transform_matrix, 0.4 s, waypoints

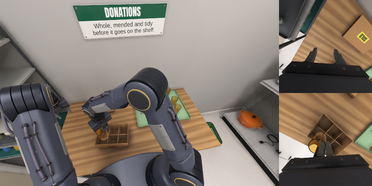R 362 116 195, -1 1 -100, 53 -85 -2, 5. L 534 372 192, 0 0 -100, 45 -89 0, 57. Base. Head -15 47. Camera 50 -19 800, 65 -18 -74, -26 -96 0
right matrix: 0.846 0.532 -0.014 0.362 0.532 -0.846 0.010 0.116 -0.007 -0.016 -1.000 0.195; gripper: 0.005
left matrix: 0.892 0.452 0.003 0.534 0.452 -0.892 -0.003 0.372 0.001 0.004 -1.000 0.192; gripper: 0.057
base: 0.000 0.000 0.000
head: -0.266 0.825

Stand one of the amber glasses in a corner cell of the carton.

right matrix: 0.846 0.532 -0.014 0.354 0.533 -0.846 0.016 0.138 -0.004 -0.021 -1.000 0.194; gripper: 0.000
left matrix: 0.892 0.452 0.002 0.534 0.452 -0.892 -0.003 0.371 0.001 0.003 -1.000 0.192
